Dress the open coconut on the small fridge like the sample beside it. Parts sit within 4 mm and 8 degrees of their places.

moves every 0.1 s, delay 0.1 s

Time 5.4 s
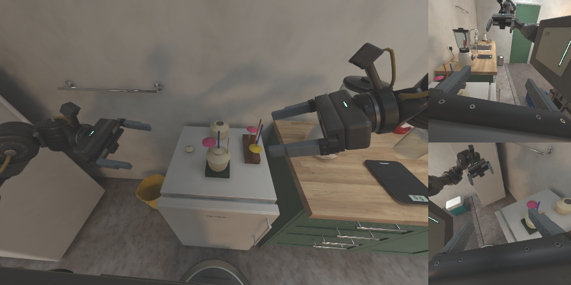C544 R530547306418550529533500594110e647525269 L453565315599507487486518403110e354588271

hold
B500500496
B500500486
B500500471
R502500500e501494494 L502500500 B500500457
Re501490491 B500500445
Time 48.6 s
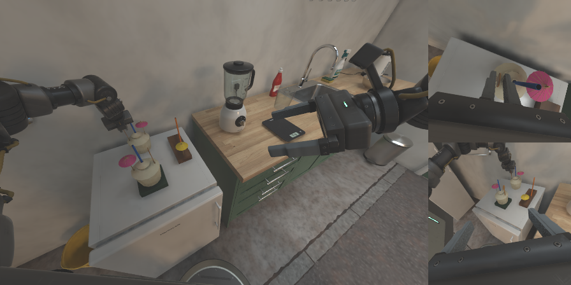C544 R530547306418550528533500594110e647525269 L382616395468586540579500562015e381536314

L508460485501502501500
L509452479503504502515
L508452476504505503500e483473477
L506457476504506503506e484475476
L503468481503505502500
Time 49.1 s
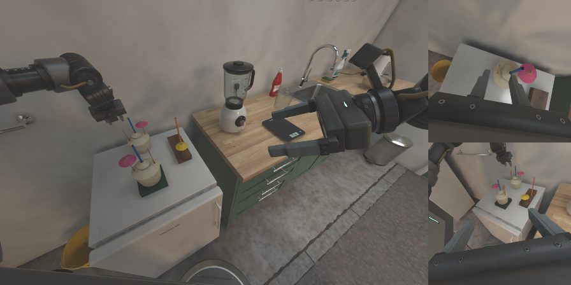C544 R530547306418550528533500594110e647525269 L386594385468582547583500556044e374524305

L502479488502503501500
L501490495500502501500
hold
L500500500
hold
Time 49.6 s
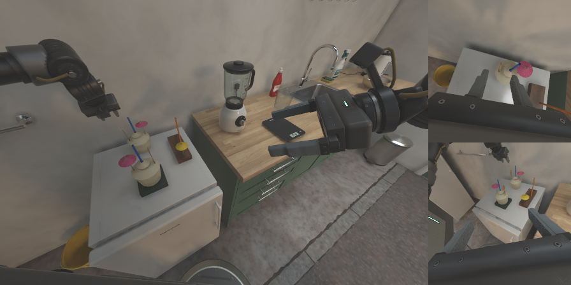C544 R530547306418550528533500594110e647525269 L387588382469581550585500553044e372521301

hold
hold
hold
hold
hold
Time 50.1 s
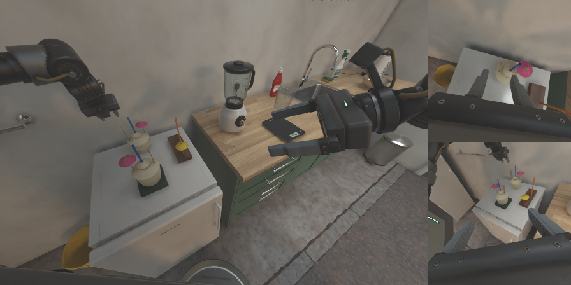C544 R530547306418550528533500594110e647525269 L387588382469581549585500553044e372521301

hold
hold
hold
hold
hold
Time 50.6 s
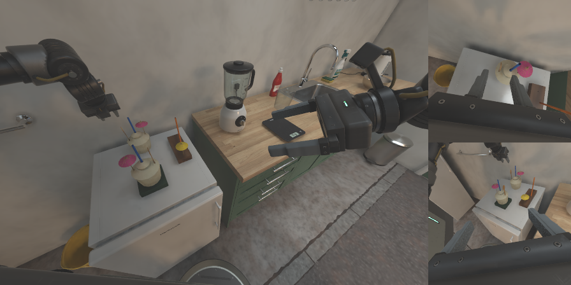C544 R530547306418550528533500594110e647525269 L387588382469581549585500553044e372521301

done
